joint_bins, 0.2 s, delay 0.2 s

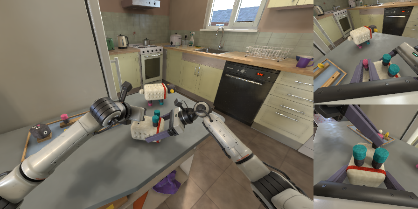R joints 39 24 -23 85 -104 74 -47, 586 -74 28, 28 77 -57, 94 -35 0, 102. L joints 58 15 -54 98 -152 71 35, 630 -34 117, 73 -38 -57, -47 -88 -1, 18. Torso joints 373. Base. Camera 158 -17 453, 83 -16 -54, -19 -98 0

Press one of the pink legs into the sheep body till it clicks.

128 128 128 128 128 128 128 184 128 128 128 128 128 128 128 89 128 128 128 128
